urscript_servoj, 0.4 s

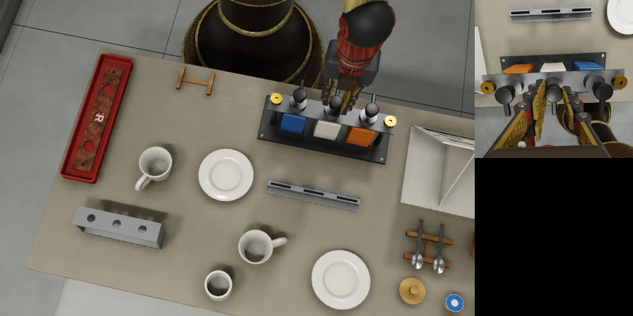R joints -49 21 29 84 0 46 27, 429 464 185, 0 0 -100, 38 -93 0, 25. Torso joints 255. Camera 965 582 1221, -29 -19 -94, -57 82 0
servoj([-0.8611, 0.3737, 0.5059, 1.4630, -0.0015, 0.7957, 0.4749])
rq_move(206)
set_torso([0.255])

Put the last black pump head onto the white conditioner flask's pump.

servoj([-0.8611, 0.3714, 0.5077, 1.4652, -0.0018, 0.7882, 0.4753])
rq_move(173)
